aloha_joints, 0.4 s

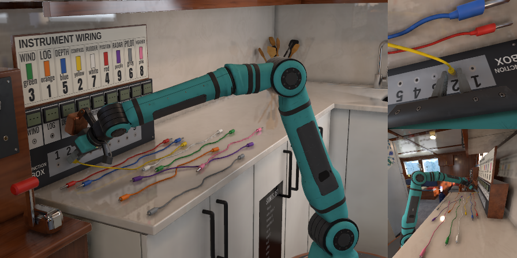R joints -42 13 90 -51 47 72, 815 472 63, 77 -5 -64, 7 100 0, 23. Camera -211 1647 541, 44 -86 -25, -89 -45 -2
[-0.726, 0.233, 1.571, -0.886, 0.819, 1.260, 0.21]

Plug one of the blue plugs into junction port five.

[-0.738, 0.173, 1.615, -0.847, 0.776, 1.177, 0.21]
